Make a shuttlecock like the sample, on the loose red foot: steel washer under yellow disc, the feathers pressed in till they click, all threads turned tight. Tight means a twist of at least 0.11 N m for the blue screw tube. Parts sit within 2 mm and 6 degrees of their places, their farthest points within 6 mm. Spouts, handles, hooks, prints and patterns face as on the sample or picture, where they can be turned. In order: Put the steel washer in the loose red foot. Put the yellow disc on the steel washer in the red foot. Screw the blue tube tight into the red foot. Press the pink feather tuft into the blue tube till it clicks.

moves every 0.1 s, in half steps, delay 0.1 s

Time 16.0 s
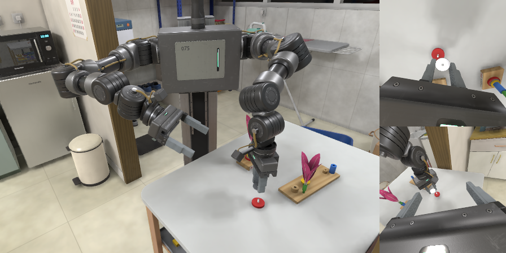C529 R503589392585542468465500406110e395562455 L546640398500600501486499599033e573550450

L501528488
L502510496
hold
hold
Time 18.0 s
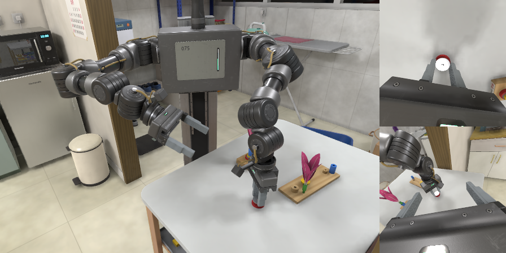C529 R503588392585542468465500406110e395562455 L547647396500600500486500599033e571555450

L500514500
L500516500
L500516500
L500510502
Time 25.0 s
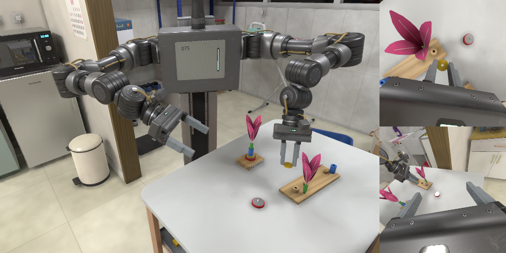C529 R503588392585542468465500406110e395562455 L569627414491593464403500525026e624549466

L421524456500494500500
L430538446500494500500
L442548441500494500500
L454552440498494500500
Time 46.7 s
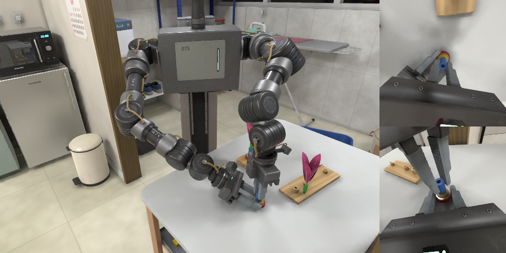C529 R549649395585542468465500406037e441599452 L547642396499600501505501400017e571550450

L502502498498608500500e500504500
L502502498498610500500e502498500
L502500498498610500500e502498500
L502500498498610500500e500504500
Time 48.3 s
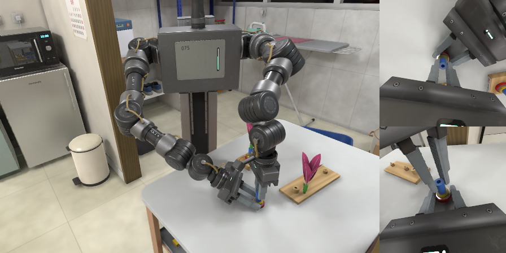C529 R549649395585542468464501407037e441599452 L547642396500600500507500600017e570550450

L498500500498608500500
L498500500500610500500e498484502
L500500500500580500500
L500500500500536500500
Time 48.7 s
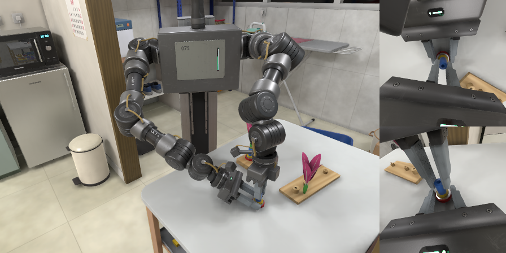C529 R549649395585542468465500406037e441599452 L547642396500600500572500569017e570546450

hold
hold
L498500500500494500510
L498500500500482500507
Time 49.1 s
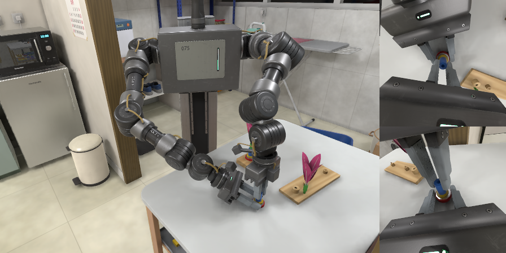C529 R549649395585542468465500406037e441599452 L547642396500600500574500568017e569546450

L500500500500446500500
L500500500500410500500
L500500500500394500500
L500500500500388500500
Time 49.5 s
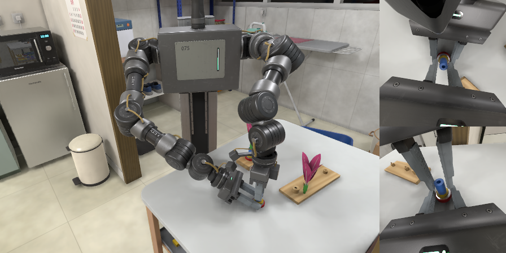C529 R549649395585542468465500406037e441599452 L547642395500600500525500597024e570549450

L500500500500390500500
L500500500500390500500
L500500502500390500500
L502500502500390500500
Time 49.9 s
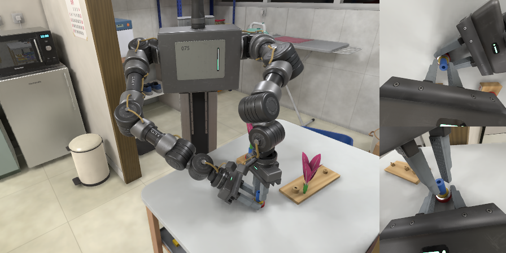C529 R549649395585542468465500406037e441599452 L547642396500600500445500584024e571554450

L502500500500390500500e502512500
L500500500500388500500e500504500
L498498500500390500500e500496500
L500498500500390500500e502496500
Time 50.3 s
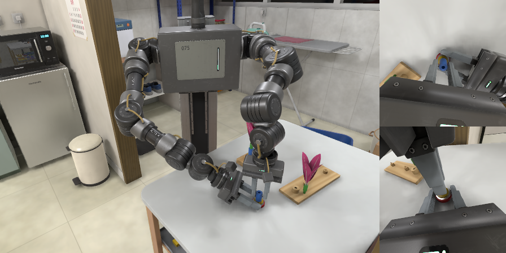C529 R549649395585542468465500406037e441599452 L547642396500600500401500516024e571556450

L500500500500390500500e502498498
L500500500500390500500
L500500500500390500500e498502502
L500500502500390500500e500496502
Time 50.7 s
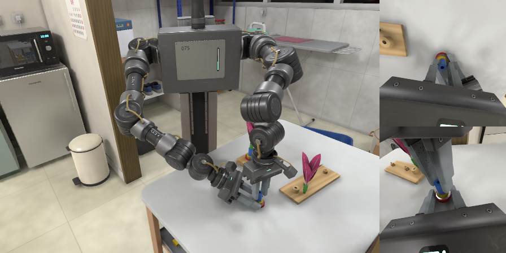C529 R549649395585542468465500406037e441599452 L547642395500600500421500439024e572556450

Re498502500 L500498502500388500500e498496500
L500500502502390500500e496500500
L500500500502390500500e496498498
L500498498500390500500
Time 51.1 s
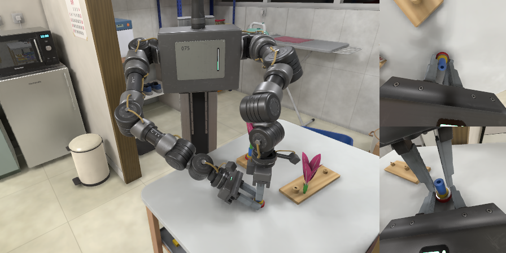C529 R549649395585542468465500406037e441599452 L547642395500600500492500400024e571555450

L500500502500390500500e502504498
L500500502500390500500e502498498
L500498500500388500500e500496500
L500500500500388500500e500500502
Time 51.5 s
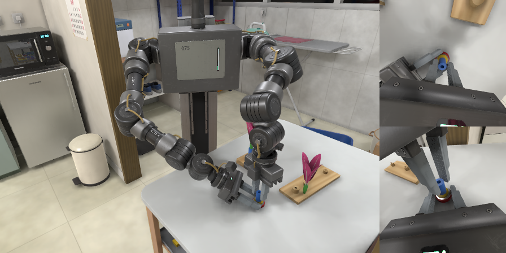C529 R549649395585542468465500406037e441599452 L547642396500600500568500427024e571556450

L500500500500390500500e500500500
L500500500500388500500e498500502
L500498500500390500500e498502500
L500500502500390500500
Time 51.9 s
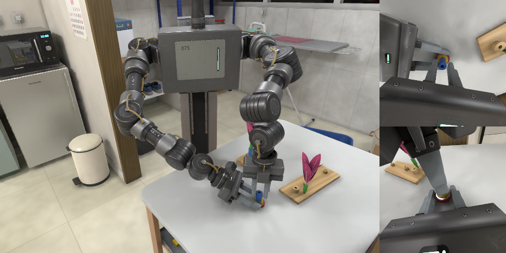C529 R549649395585542468465500406037e441599452 L547642396500600500600500500024e571556450

L500500500500388500500
L502500500500396500500
L500500500500436500500
hold
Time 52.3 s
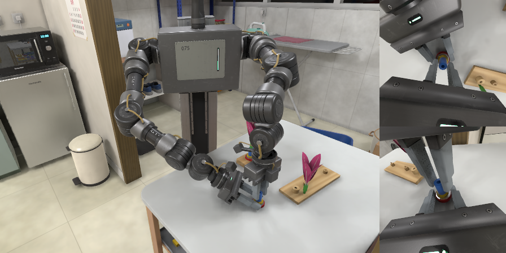C529 R549649395585542468465500406037e441599452 L547642395500600500577500564024e570560450

hold
L500500502500500500500
hold
L500500500
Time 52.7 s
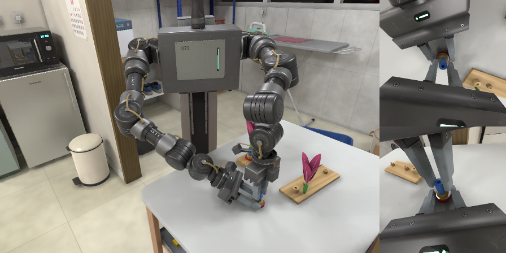C529 R549649395585542468465500406037e441599452 L547642396500600500576500565024e570560450

hold
hold
L500500500500506500493
L500500500500518500500e504490498
Re498500500 L500498500500554500500
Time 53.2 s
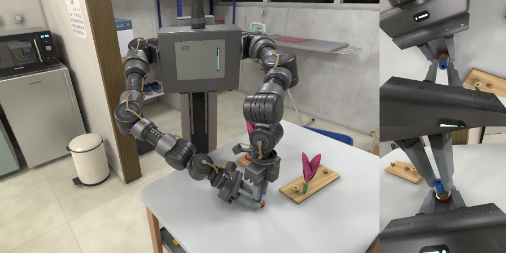C529 R549649395585542468465500406037e440600452 L547642395500600500578500562022e570559450

L500498502500590500493
L500498500500606500500
L500502502500608500500
L500500500500610500500
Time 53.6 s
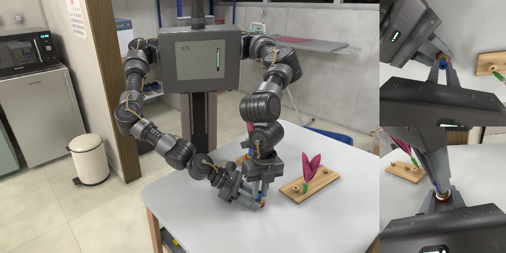C529 R549649395585542468465500406037e441599452 L547642396500600500600500502018e571555450

R498500500 L500498500500612500500
L502498500500610500500
L502500500500610500500
L502498500498610500500e500488502
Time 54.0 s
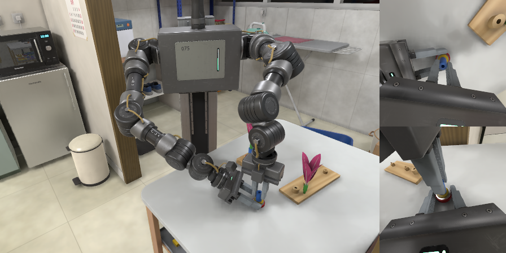C529 R549649395585542468465500406037e441599452 L547642396500600501568501427018e571551450

L502500500498610498500e500500500
L502500498498610498500
L502500498498610500500e502502500
L502498498498610500500e504502500
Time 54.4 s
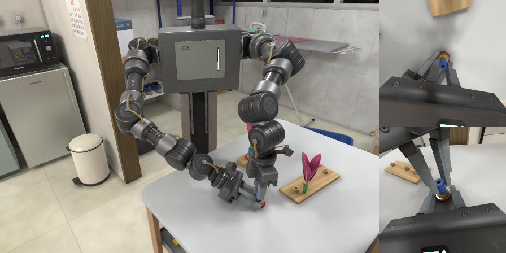C529 R549649395585542468465500406037e441599452 L547642396500600501492501400018e571550450

L504500498498610500500e504498500
L502500498498612500500e502500500
L502498496498610498500e500500498
L502500498498608498500e502500498
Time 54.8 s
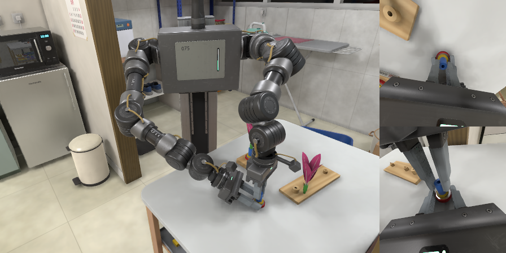C529 R549649395585542468464500407037e441599452 L547642396499600501421500438018e571551450

L502500496498608500500e504500498
L502500496498612500500e500500500
L502498496498612500500e500498500
L500498498498610500500e500502500
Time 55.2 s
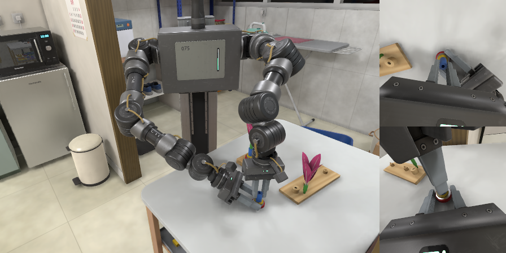C529 R549649395585542468464500407037e441599452 L547642396500600501401499516018e571550450

L500498498498608500500e500502500
L500500498498610500500e500500500
L500500498498612500500e500500500
L498498498498610500500e500498500
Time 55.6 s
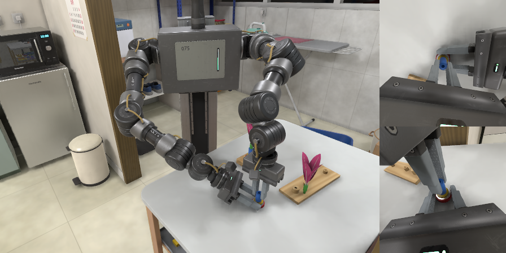C529 R549649395585542468464500407037e441599452 L547642396500600501445499584018e571551450

L498498498498610500500e500500500
L498500498498608500500
L498498498500610500500e498486500
L500498500500612500500
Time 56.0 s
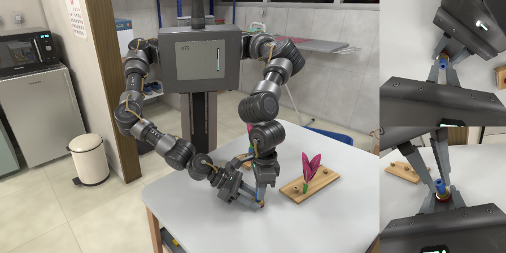C529 R549649395585542468465500406037e440599452 L547642396500600500523500597018e571549450

L498498500500604500500
L500500500500564500500
L500498500500524500500
hold
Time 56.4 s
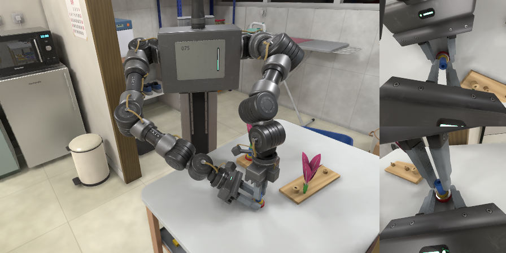C529 R549649395585542468465501406037e440599452 L547642396500600500575500567018e569546450

hold
L500500500500494500510
L500500500500482500507
L500498500500446500500
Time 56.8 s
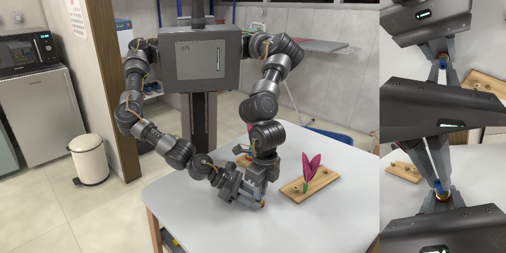C529 R549649395585542468465501406037e441599452 L547642396500600500572500569025e570547450

L500500500500410500500
L500500500500394500500
L500500502500390500500
L500500502500390500500
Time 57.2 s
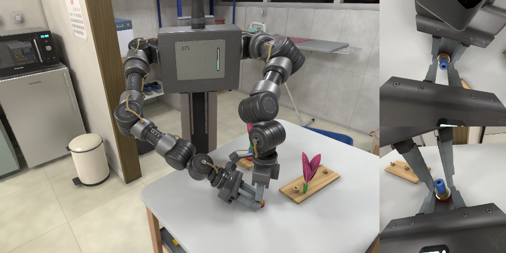C529 R549649395585542468465500406037e441599452 L547642395500600500515500599025e571551450

L500500500500390500500
L500500500500390500500
L500500502500390500500
L500500500500388500500e500506500
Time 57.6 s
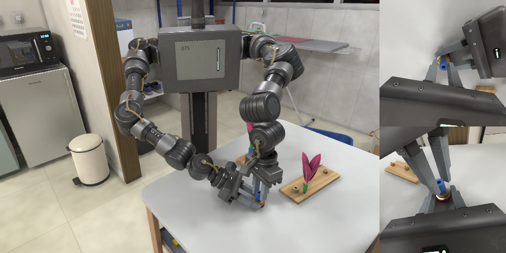C529 R549649395585542468465500406037e441599452 L547642396500600500438500578025e572556450

L500500500500388500500
L500498500500390500500e498500502
L500500502502390500500e496498500
L500500500500390500500e498498502
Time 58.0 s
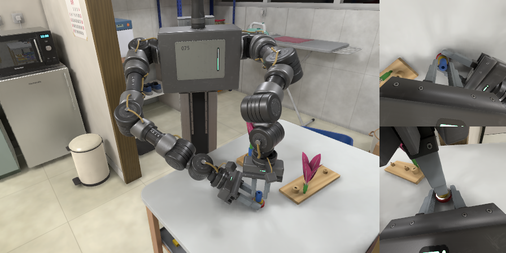C529 R549649395585542468465500406037e441599452 L547642396500600500400500506025e571556450

L500500500500390500500e502500498
L500498500500390500500e500500500
L500500502500390500500e500498502
L500500500500390500500
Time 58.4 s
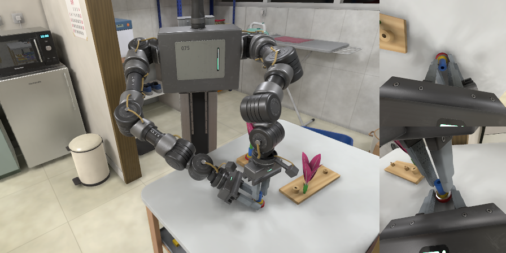C529 R549649395585542468465500406037e441599452 L547642396500600500428500431025e572556450

L500498500500388500500e498500502
L500500502502390500500e496494500
L500498500500390500500
L500500500500390500500e498502502
